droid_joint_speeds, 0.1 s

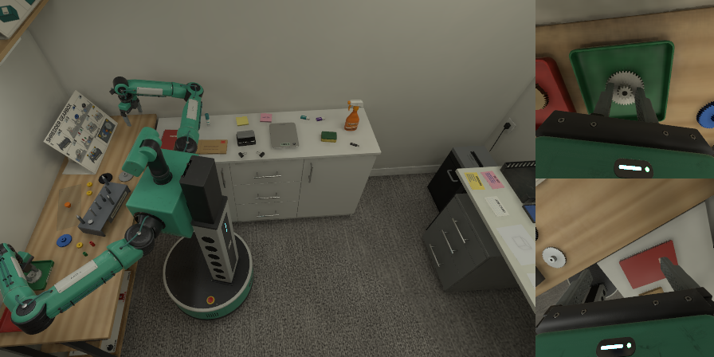R joints 115 79 -90 111 -77 111 -142, 457 -462 215, 1 0 -100, -8 -100 0, 110. L joints 106 62 -113 96 96 -80 33, 593 414 27, 0 0 -100, 1 -100 0, 34. Torso joints 518. Base. Camera -552 720 1406, 13 -60 -79, -98 -20 0

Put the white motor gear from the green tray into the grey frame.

[0.00, 0.00, 0.00, 0.00, 0.00, 0.00, 0.00, 0.00, 0.00, -0.01, 0.00, -0.01, 0.00, 0.00, 0.00, 1.00, 0.000, 0.000, 0.000, 0.00]
